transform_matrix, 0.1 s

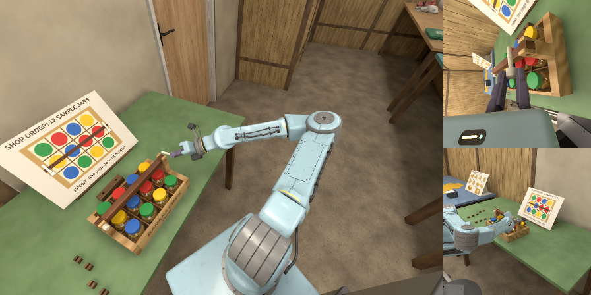R 498 9 175, 44 82 -36, 35 -52 -77, 17. Base. Camera 5 140 752, 55 -38 -75, -57 -82 0
matrix: 0.825 0.354 0.440 0.498 -0.214 -0.525 0.824 0.009 0.523 -0.774 -0.357 0.175; gripper: 0.017
base: 0.000 0.000 0.000

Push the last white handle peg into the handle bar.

matrix: 0.810 0.247 0.532 0.490 -0.383 -0.465 0.798 -0.012 0.444 -0.850 -0.282 0.169; gripper: 0.000
